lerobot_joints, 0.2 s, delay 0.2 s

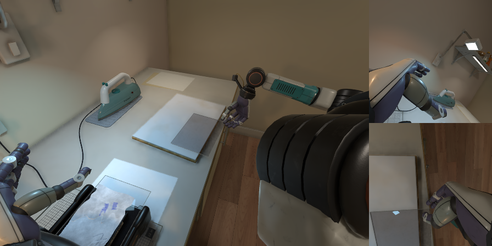R joints 57 26 -57 88 68 -87 134, 541 -6 26, -8 82 -57, 5 -57 -82, 19, tips 16 31 122, 21 65 123, 4 65 123, -12 65 119, -28 67 108. L joints -29 12 79 126 108 -48 19, 251 523 267, 89 -44 -15, -46 -83 -32, 93, tips 15 10 122, 21 -103 119, 4 -105 123, -13 -106 119, -28 -102 98. Torso joints 332. Camera -15 364 521, 74 -24 -62, -30 -95 1
{"right_j1.pos": 56.7, "right_j2.pos": 26.1, "right_j3.pos": -57.5, "right_j4.pos": 87.7, "right_j5.pos": 67.9, "right_j6.pos": -86.8, "right_j7.pos": 133.9, "right_grip.pos": 21, "right_thumb_x.pos": 15.6, "right_thumb_y.pos": 30.6, "right_thumb_z.pos": 122.4, "right_index_x.pos": 21.1, "right_index_y.pos": 64.5, "right_index_z.pos": 123.1, "right_middle_x.pos": 4.1, "right_middle_y.pos": 65.0, "right_middle_z.pos": 123.1, "right_ring_x.pos": -12.4, "right_ring_y.pos": 65.2, "right_ring_z.pos": 119.5, "right_little_x.pos": -27.6, "right_little_y.pos": 66.8, "right_little_z.pos": 107.8, "left_j1.pos": -28.7, "left_j2.pos": 11.6, "left_j3.pos": 78.9, "left_j4.pos": 126.0, "left_j5.pos": 107.8, "left_j6.pos": -47.8, "left_j7.pos": 19.1, "left_grip.pos": 100, "left_thumb_x.pos": 15.0, "left_thumb_y.pos": 9.7, "left_thumb_z.pos": 122.0, "left_index_x.pos": 21.3, "left_index_y.pos": -103.4, "left_index_z.pos": 119.1, "left_middle_x.pos": 4.0, "left_middle_y.pos": -104.9, "left_middle_z.pos": 122.9, "left_ring_x.pos": -12.6, "left_ring_y.pos": -105.6, "left_ring_z.pos": 119.4, "left_little_x.pos": -28.3, "left_little_y.pos": -101.5, "left_little_z.pos": 98.4, "t1.pos": 332.1}

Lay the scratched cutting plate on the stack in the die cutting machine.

{"right_j1.pos": 56.8, "right_j2.pos": 23.6, "right_j3.pos": -58.2, "right_j4.pos": 86.8, "right_j5.pos": 66.5, "right_j6.pos": -86.6, "right_j7.pos": 135.5, "right_grip.pos": 20, "right_thumb_x.pos": 15.4, "right_thumb_y.pos": 29.8, "right_thumb_z.pos": 121.8, "right_index_x.pos": 21.1, "right_index_y.pos": 64.7, "right_index_z.pos": 122.9, "right_middle_x.pos": 4.1, "right_middle_y.pos": 64.8, "right_middle_z.pos": 123.1, "right_ring_x.pos": -12.4, "right_ring_y.pos": 65.6, "right_ring_z.pos": 119.5, "right_little_x.pos": -27.8, "right_little_y.pos": 67.0, "right_little_z.pos": 107.8, "left_j1.pos": -28.7, "left_j2.pos": 11.6, "left_j3.pos": 78.9, "left_j4.pos": 126.0, "left_j5.pos": 107.8, "left_j6.pos": -47.8, "left_j7.pos": 19.1, "left_grip.pos": 100, "left_thumb_x.pos": 15.0, "left_thumb_y.pos": 9.7, "left_thumb_z.pos": 122.0, "left_index_x.pos": 21.3, "left_index_y.pos": -103.4, "left_index_z.pos": 119.1, "left_middle_x.pos": 4.0, "left_middle_y.pos": -104.9, "left_middle_z.pos": 122.9, "left_ring_x.pos": -12.6, "left_ring_y.pos": -105.6, "left_ring_z.pos": 119.4, "left_little_x.pos": -28.3, "left_little_y.pos": -101.5, "left_little_z.pos": 98.4, "t1.pos": 332.1}
